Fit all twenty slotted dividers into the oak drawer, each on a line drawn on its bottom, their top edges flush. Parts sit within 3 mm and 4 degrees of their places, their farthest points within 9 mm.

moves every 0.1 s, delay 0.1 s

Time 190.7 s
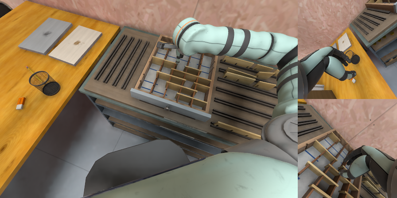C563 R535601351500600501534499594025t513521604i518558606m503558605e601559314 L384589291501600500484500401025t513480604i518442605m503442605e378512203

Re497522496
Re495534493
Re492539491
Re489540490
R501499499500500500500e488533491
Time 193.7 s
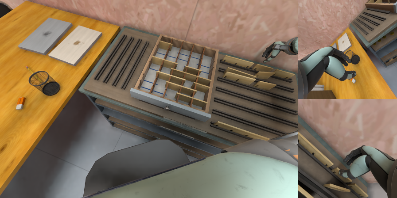C564 R650617369500600500534500594025t513521604i518558606m503558605e624573277 L384589291500600500484500401025t513480604i518442605m503442605e378512203

R502513500
R498505500
R498501499
hold
hold
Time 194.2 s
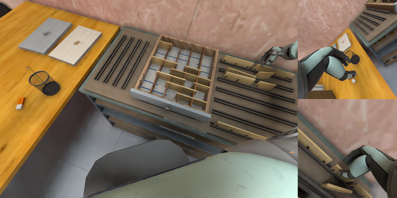C564 R652623370500600500534500594025t513521604i518558606m503558605e623575278 L384589291500600500484500401025t513480604i518442605m503442605e378512203

R499503500t500502500i500496500m500498500
R499508500t500504500i500494500m500495500
R499511500i500494500
R499512500t500504500i500494500m500495500
R500509499t500503500i500494500m500495500
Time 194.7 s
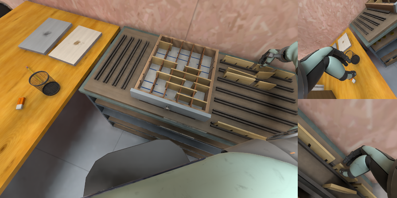C564 R652627370500600500534500594016t513524604i518552606m503553605e622577279 L384589291500600500484500401025t513480604i518442605m503442605e378512203

R500505499t500503500i500494499m500495500
R499502499t500504500i500493499m500495500
R499501499t500504500i500494500m500495500
Rt500504500m500495500
Rt500499500i499501500m500495500
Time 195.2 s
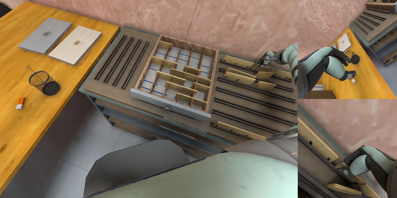C564 R652630370500600500534500594005t513528605i518545606m503546605e621578279 L384589291500600500484500401025t513480604i518442605m503442605e378512203

Rt501506498i499494498m500499499
Rt501514495i499490496m501498498
Rt502520492i499487494m501496497
Rt502518493
R500498499t502518493i497487494m500495497
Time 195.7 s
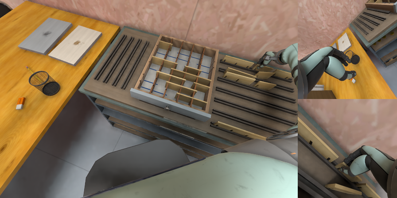C564 R652630370500600500534500594001t513530604i520543606m504544605e621578279 L384589291500600500484500401025t513480604i518442605m503442605e378512203

hold
Ri496492497
Ri494492496m500496498
Rt500518493
Ri497490496
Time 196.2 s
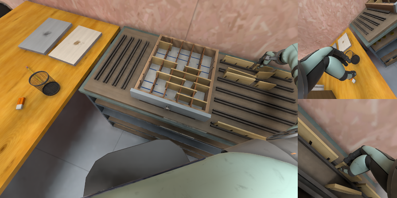C564 R652630370500600500534500594001t513531604i520544606m503545605e621578279 L384589291500600500484500401025t513480604i518442605m503442605e378512203

hold
Rm501494498
hold
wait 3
R500493499500499500500
R500486499500498500500
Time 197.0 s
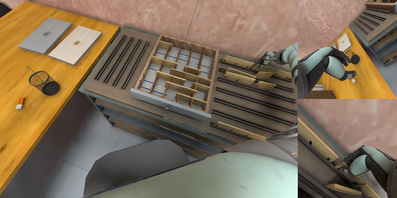C564 R652630370500600500534500594001t513531604i520544606m504545605e621578279 L384589291500600500484500401025t513480604i518442605m503442605e378512203

R500475498500497500500
R499465498
R497462499500498500500
R493464499500495501500
R481470498500487501500
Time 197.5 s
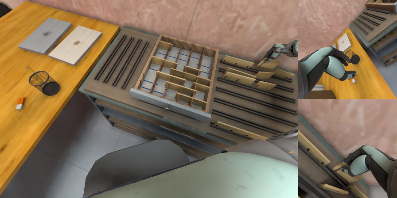C564 R652616370500600500530500595001t512531604i520544606m504545606e624572278 L384589291500600500484500401025t513480604i518442605m503442605e378512203

R468477497500478500500
R459484497500472500500
R454490497500468501500
R451494497500466501500e495509506
R451497497499466501500e493509510
